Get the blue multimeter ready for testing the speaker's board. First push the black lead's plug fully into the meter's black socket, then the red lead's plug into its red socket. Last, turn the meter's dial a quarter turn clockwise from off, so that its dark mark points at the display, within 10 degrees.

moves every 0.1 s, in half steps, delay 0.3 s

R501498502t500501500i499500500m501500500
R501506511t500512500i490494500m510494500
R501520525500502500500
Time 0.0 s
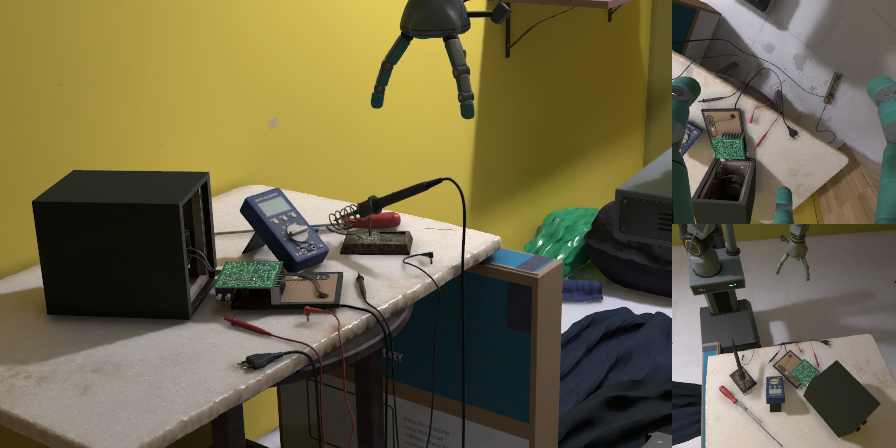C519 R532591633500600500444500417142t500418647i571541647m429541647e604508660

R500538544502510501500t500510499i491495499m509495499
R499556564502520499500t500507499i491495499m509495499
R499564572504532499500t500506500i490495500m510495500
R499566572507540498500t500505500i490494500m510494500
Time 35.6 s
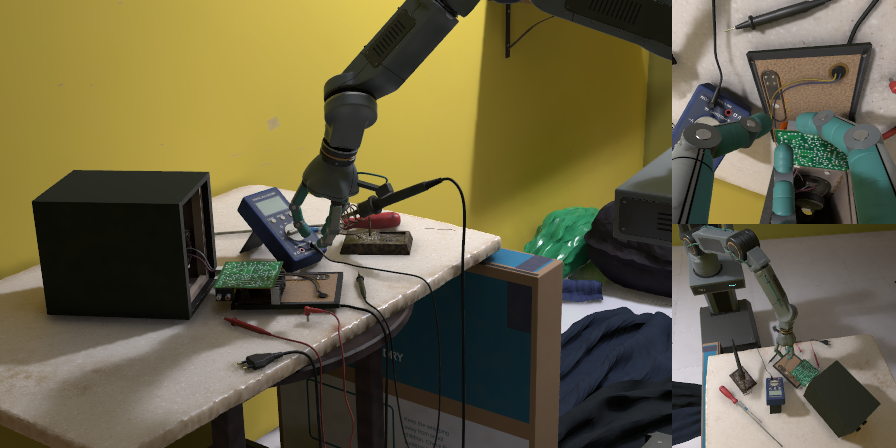C519 R487662694476595522432499427024t500480647i518510647m482510647e563552680

R496498463474580503500
R494498463474580503500
R494498463475580501500
R494500461477580502500
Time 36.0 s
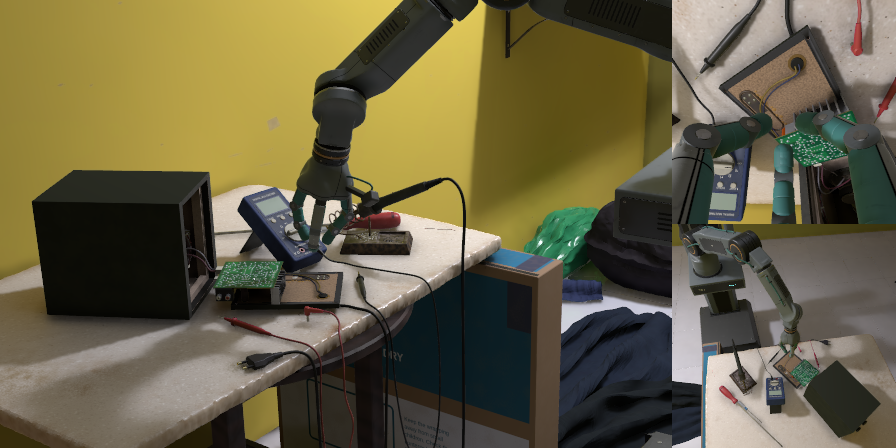C519 R486662688481597516407487464024t500480647i518510647m482510647e562554678

R494502463477582500500
R494504463480582499500
R494506463480582497500
R494510463481582495500
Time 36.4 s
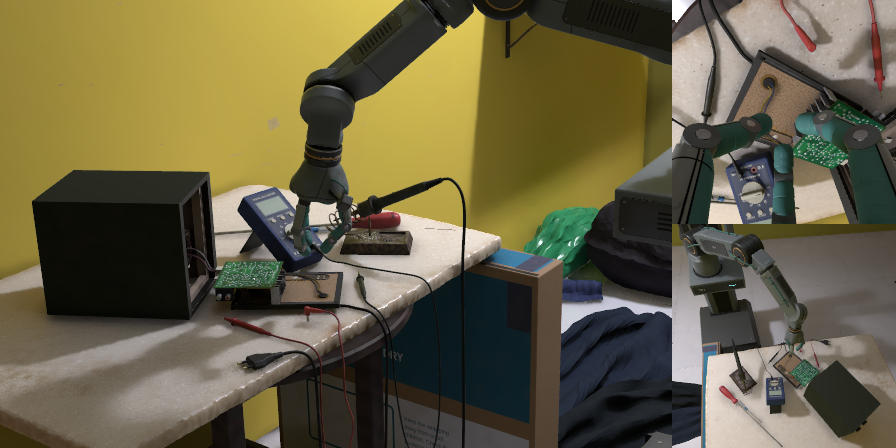C519 R485662682486598510402485510024t500480647i518510647m482510647e561558677

R495512465481582495500
R495516465483582493500
R495520465483580493500
R495530467487572494500
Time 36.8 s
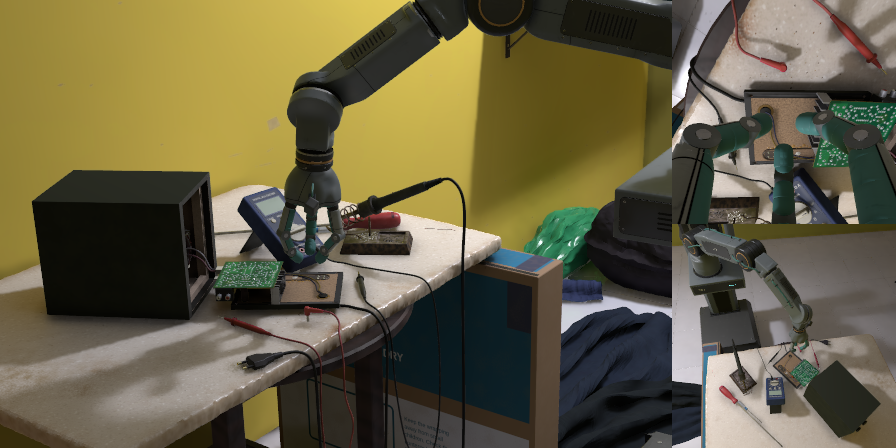C519 R484663675491600505417490555024t500480647i518510647m482510647e559563675

R496538470490562493500
R496542478493542496500
R498538485
R500526494498510499500
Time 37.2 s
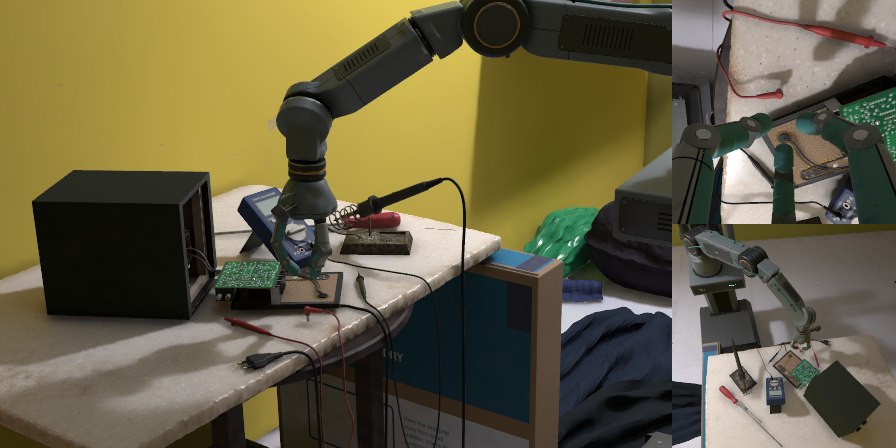C519 R482667670496600499448499585024t500480647i518510647m482510647e557571674

hold
hold
hold
R502498501
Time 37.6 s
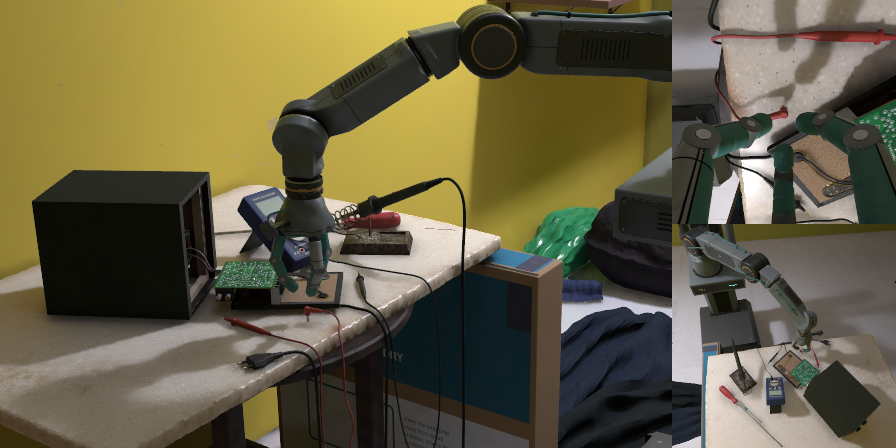C519 R482673667497600497461502592024t500480647i518510647m482510647e556579673

hold
R502504501
R502512501500504500500
R502522501499508502500
R502530501501510502500
R502532501501510502500
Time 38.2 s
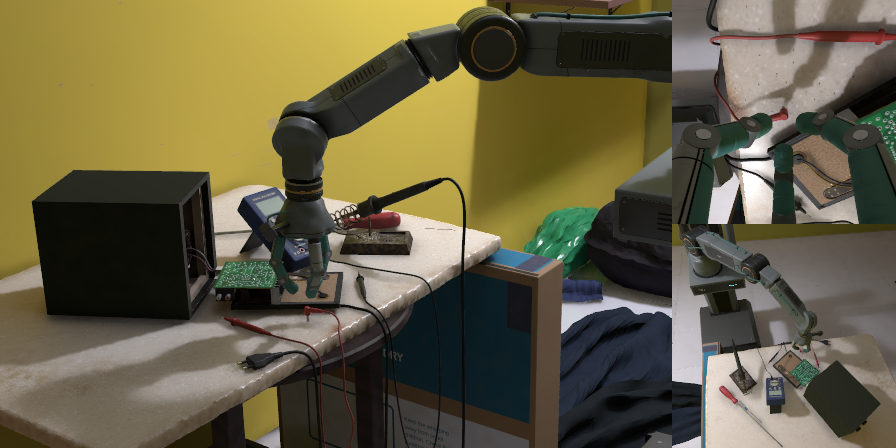C519 R482674667497600497461502592024t500480647i518510647m482510647e556580673

R502530501
R502524501
R502518501
R502512501
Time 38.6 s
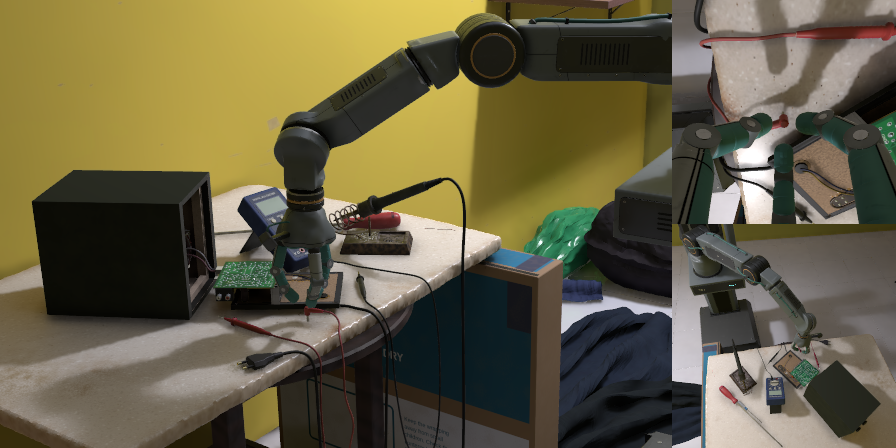C519 R482679667497600498465501594024t500480647i518510647m482510647e556582673

hold
hold
hold
hold
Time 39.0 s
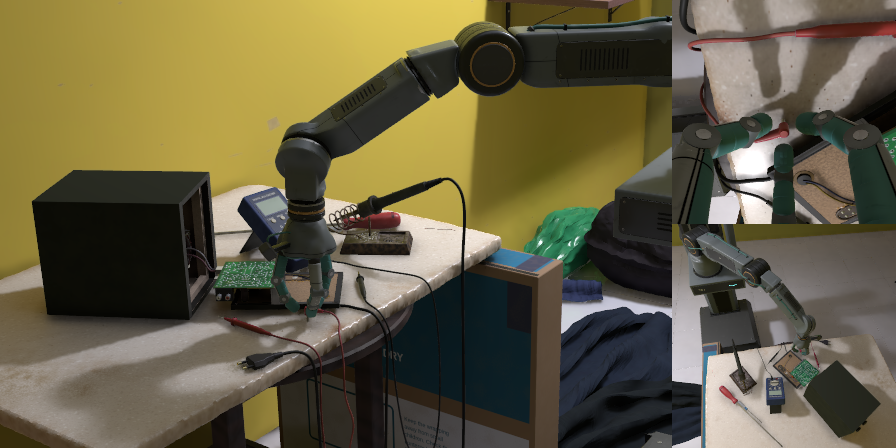C519 R482683667496600498467501594024t500480647i518510647m482510647e555586673

Rt500505500i495497500m505497500
hold
Rt500505500i495497500m505497500
Rt500505500i494497500m505497500
Rt500505500i495497500m505497500
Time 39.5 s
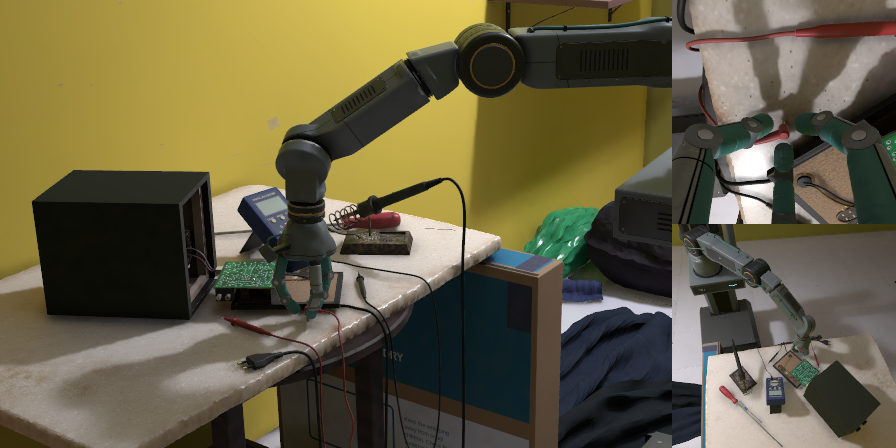C519 R482683667496600498467501594017t500483647i515508647m485508647e555586673

Rt500505500i494497500m506497500
Rt500501500i498499499m502499499
Rt500504497i494497496m506496496
Rt500507495i490494493m511494493
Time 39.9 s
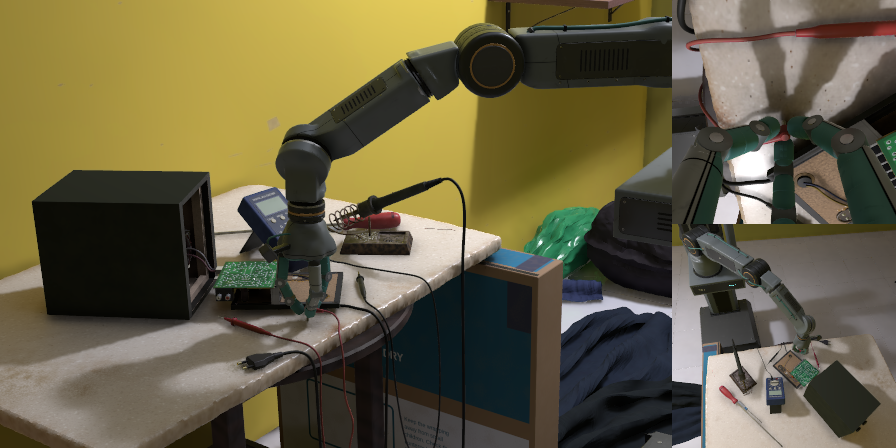C519 R482683667496600498467501594009t500487647i510506648m489506648e555586673

Rt500510495i488493493m513493492
Rt500509496i489494494
Ri489495494m512493493
hold
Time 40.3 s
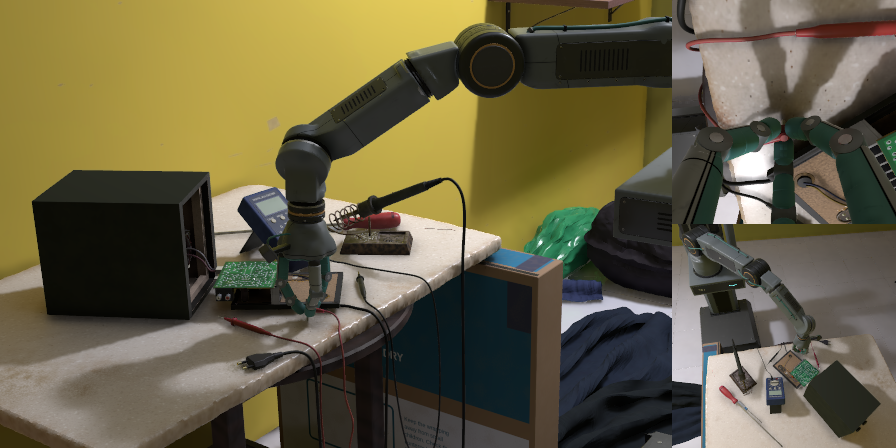C519 R482683667496600498467501594006t500488646i509504646m490506647e555586673

hold
R501480502
R503464505498502501500
R505446514494508507500
R508436525490514514500
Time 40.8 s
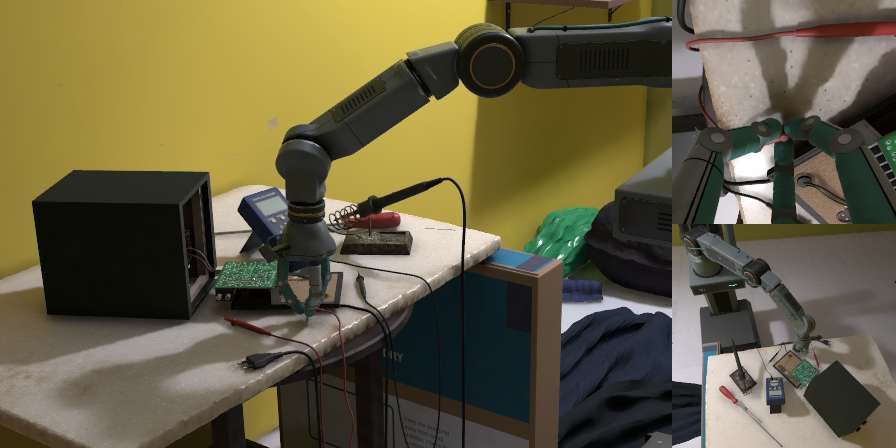C519 R482683667496600498467501594005t500489646i509504646m490506647e555586673

R509438536486520521500i488496494m511492493
R512444541482526528500
R512454545483528533500
R513462549484530537500
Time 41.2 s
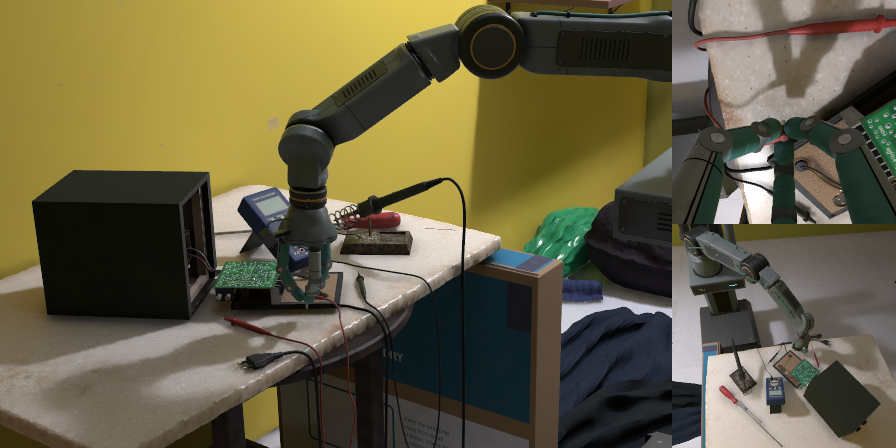C519 R482676669493600495470502595005t500489646i509504646m490506647e556576674

R512468553491530539500
R512474555498530539500
R510480555505530535500
R510484553510528530500
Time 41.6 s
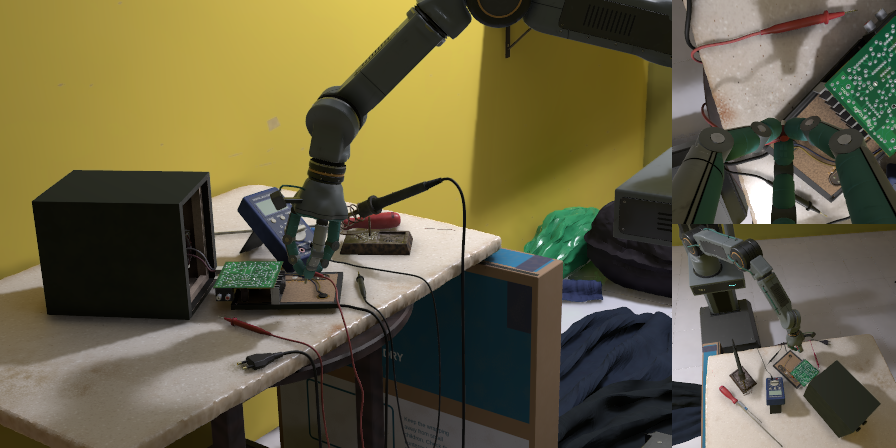C519 R483668676472595488485508599005t500489646i509504646m490505647e562556682

R510488546513526522500
R509492536512522516500
R507492529509518511500
R505494526510518509500
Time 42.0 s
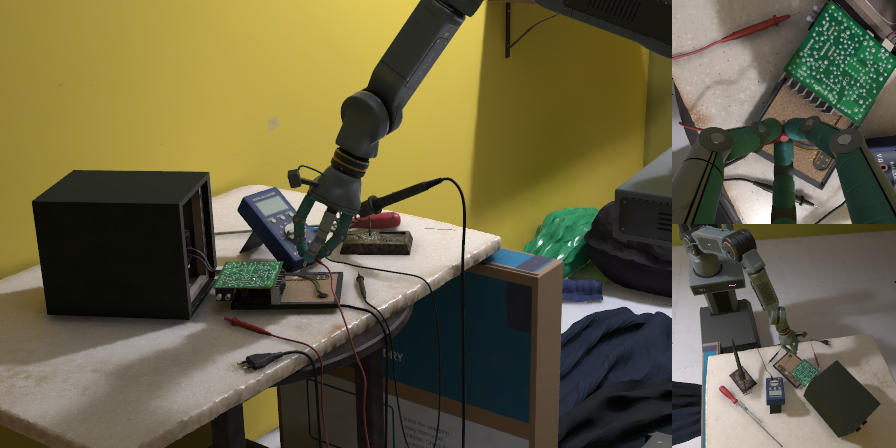C519 R484665683455589494498506600005t500489646i509504646m490505647e564550684

R505494535512524508500
R507494541515530506500
R508494548518534503500i489497494
R508496552516536500500
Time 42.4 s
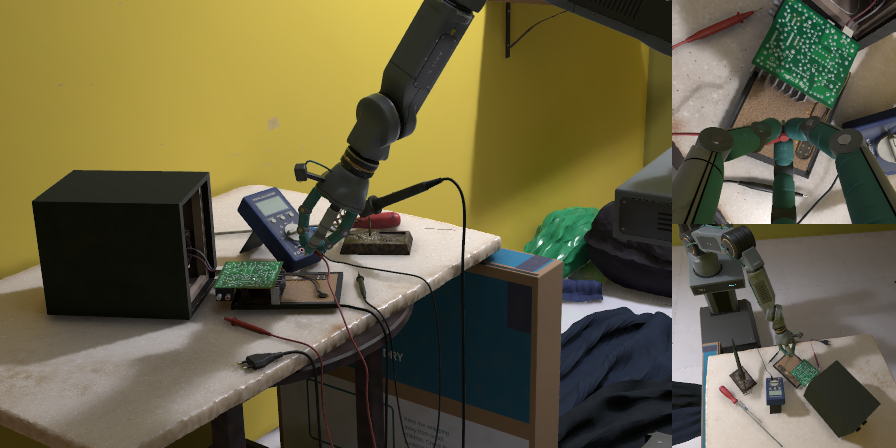C519 R484664689448585505509500600005t500489646i509504646m490505647e565548683

R507500556513540499500
R504502559509542498500
R501504563505546497500
R498510568503546497500
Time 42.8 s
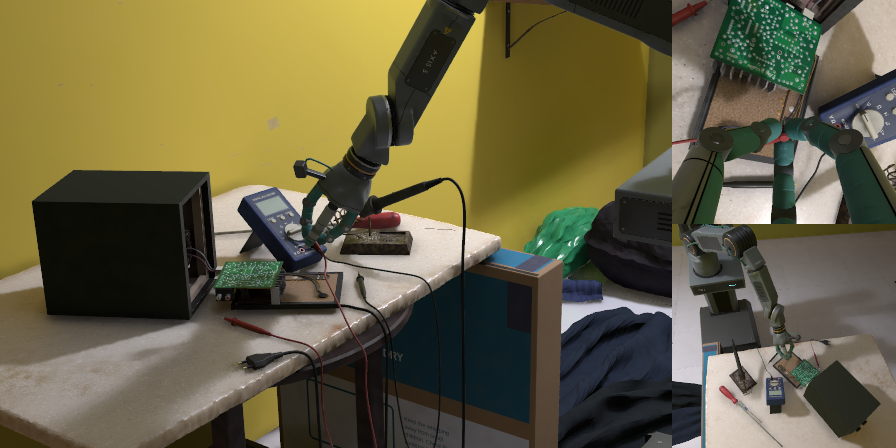C519 R485663697448583521526492596005t500489646i508505646m490505647e565548682

R495522569501540496500
R490528566499532498500
R488532553498520499500
R488528536
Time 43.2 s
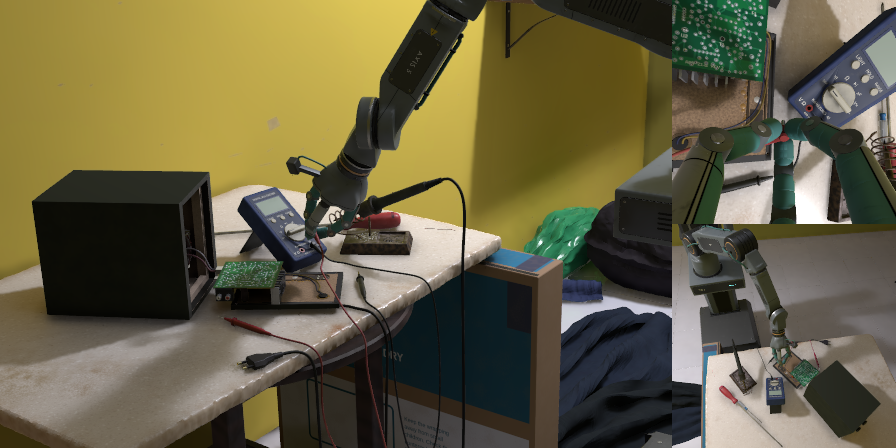C519 R485664707456582536548488587005t500489646i508505646m490505647e563552682

R492518521
hold
hold
Rm512491492
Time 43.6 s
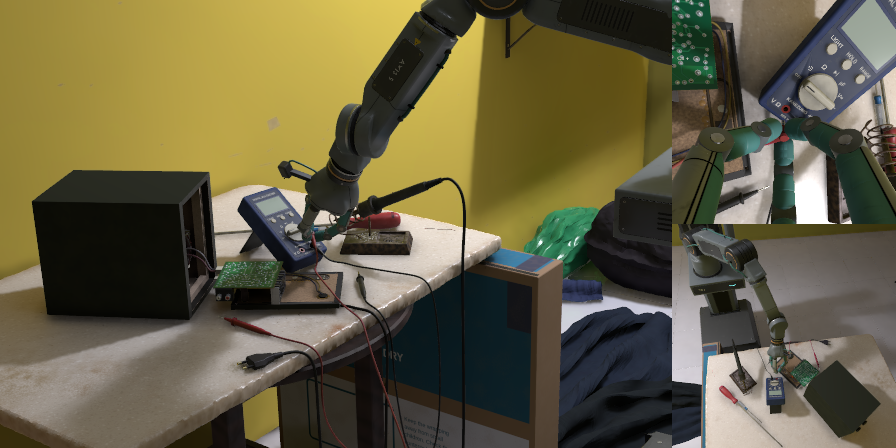C519 R483669716462583541559488579005t500489646i508505646m490505647e561559686

R502498501
hold
R502498501
hold
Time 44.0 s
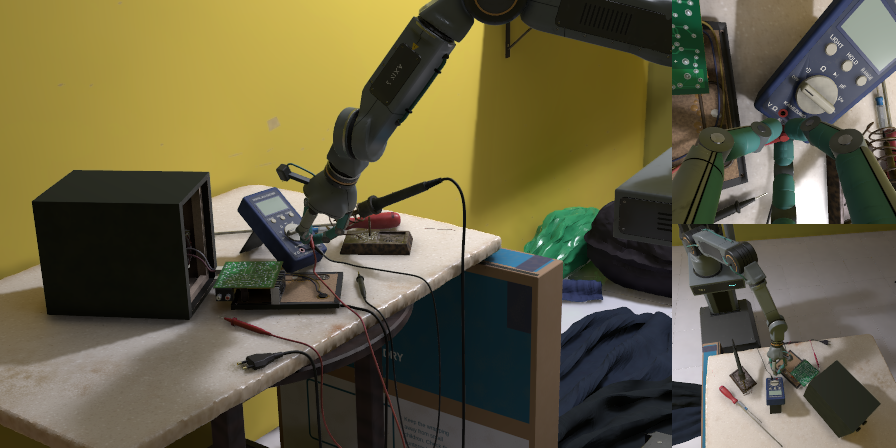C519 R483671717462583541560488579005t500489646i508505646m490505647e560561687

hold
hold
hold
hold
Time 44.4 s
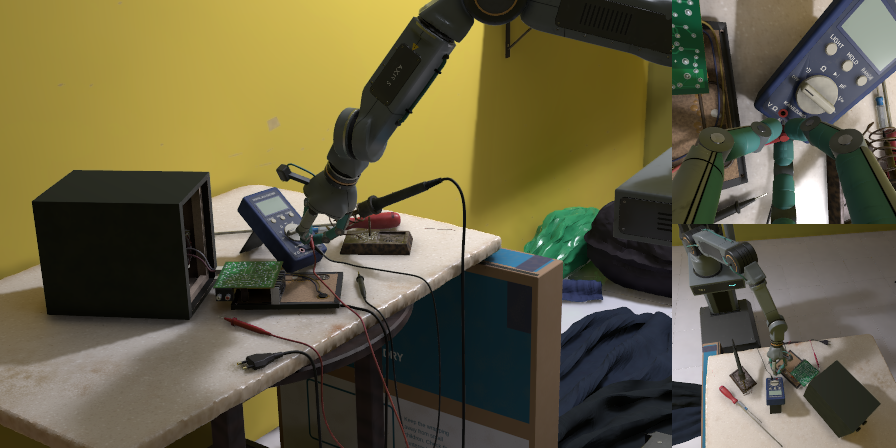C519 R483671717462583541560488579005t500489646i508505646m490505647e560561687

hold
hold
R497504503i489498495
R493510509500502500500
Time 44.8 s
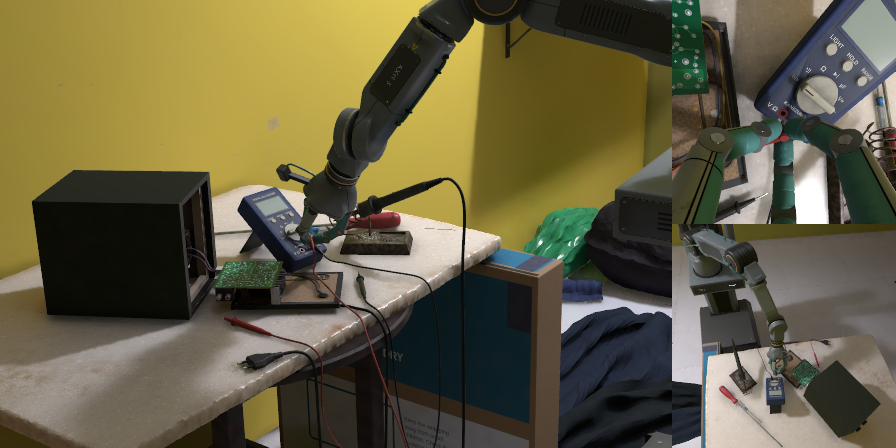C519 R483671717462583541560488579005t500489646i508505646m490505647e560561687

R491514510
R493512509
R496508507
R498506506
R501504504
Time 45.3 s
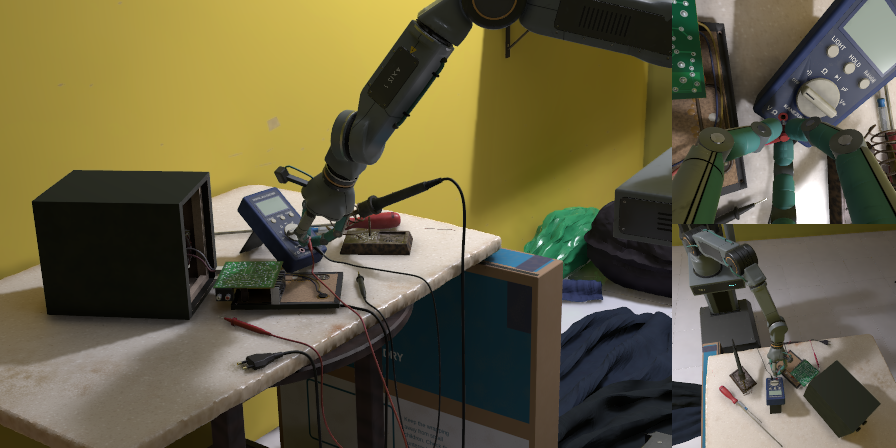C519 R482672718462583542560488579005t500489646i508505646m490505647e559563687

R503502505
R501502502
hold
R500500500
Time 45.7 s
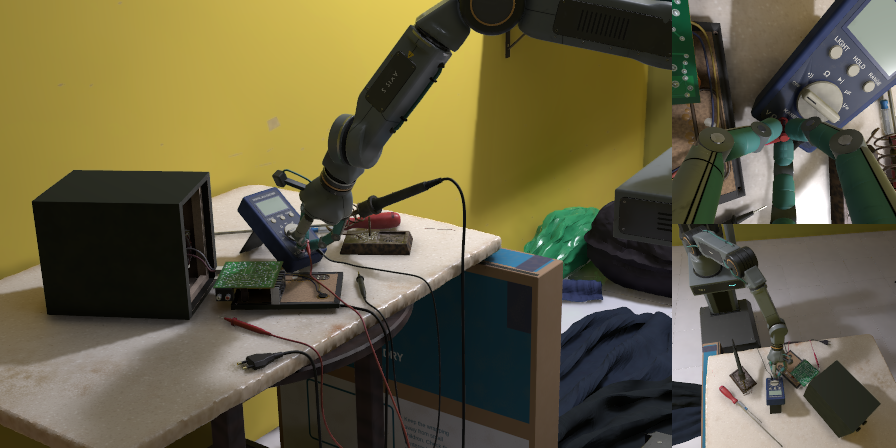C519 R481674719463583542560488579005t500489646i508505646m490505647e559565688

R498498501
R498500501
R499502504
Ri490497495
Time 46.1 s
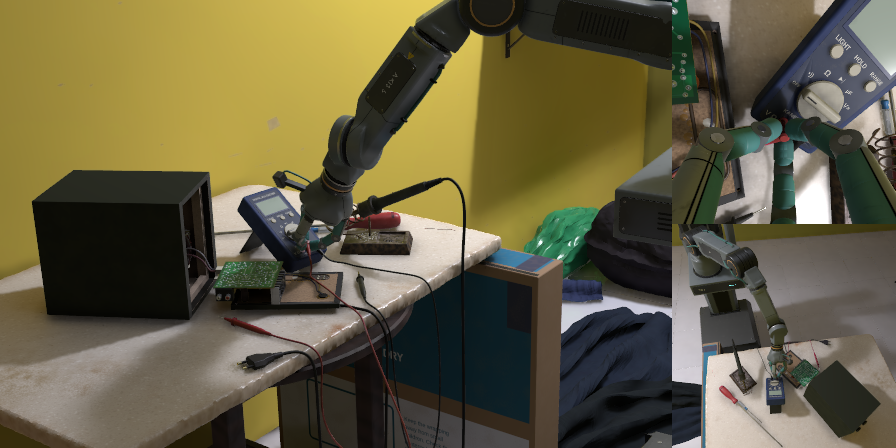C519 R481674719462583542560488579005t500489646i508505646m490505647e559565688

hold
R501502502
hold
hold
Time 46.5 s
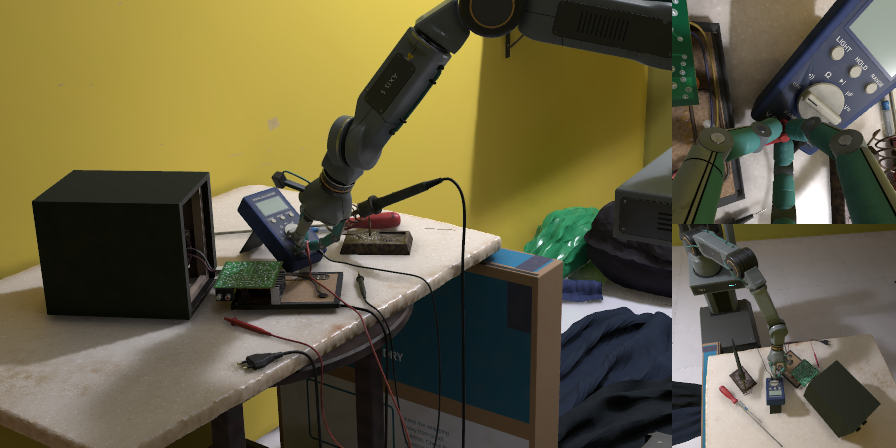C519 R480674719462583542560488579005t500489646i508505646m490505647e559566688

R501502502t499510495i487495493m515490490
R501504502t499516490i480490486m523485483
R501506504t499520488i476488483m526483479
R499506504t499519488m527483479
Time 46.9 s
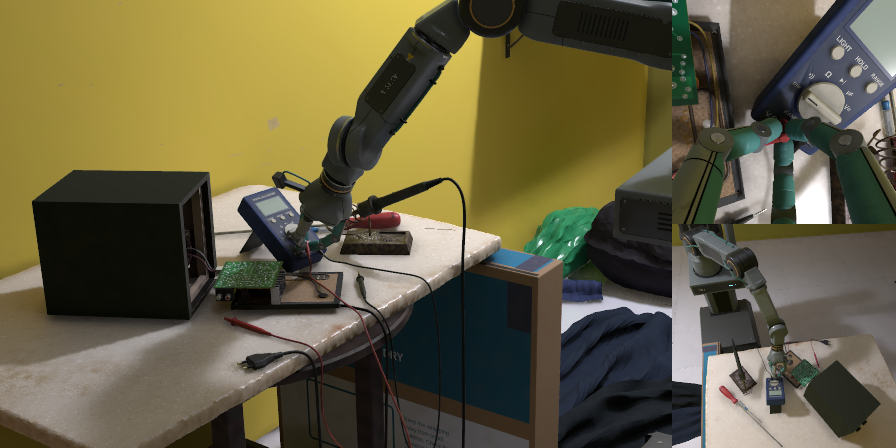C519 R480674719462583542560488579005t500489646i508505646m490505647e559566688

R498508506t499519489
R496508505t499519489m526483479
Rt499518489
hold
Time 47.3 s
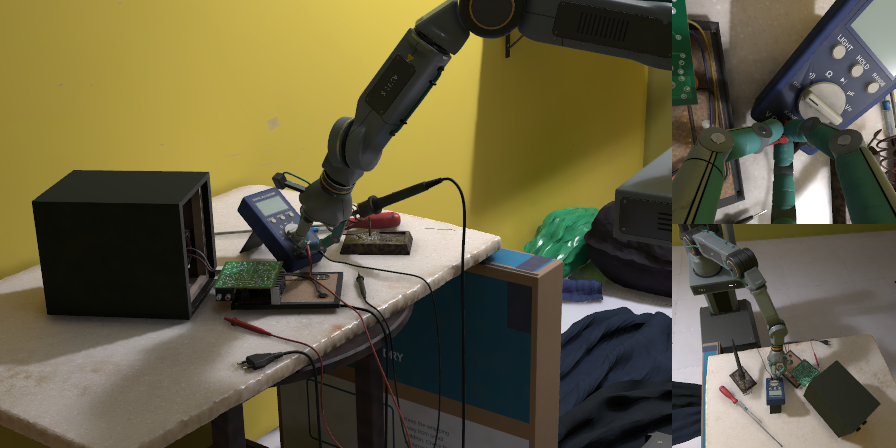C519 R480675720462583542560488579003t500490645i507504645m490505646e559566688

hold
R498508506
R496510507
R493514509
